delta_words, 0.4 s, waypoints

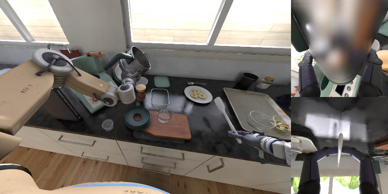R 473 497 252, 0 71 71, -100 0 0, 3, tips 0 -9 128, 0 10 131. L -94 284 545, -6 4 100, 66 75 1, 126, tips 0 77 145, 0 -75 146. Base. Head 14 43. Camera 560, 0 69 73, 100 0 0

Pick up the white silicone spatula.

R up 5 away 6 ccw 2 close 3t500513490i500478484 L right 58 down 25 near 17 tipnear 1 cw 8 tipleft 15 close 6t500464507i500543506 B500500500 E499500
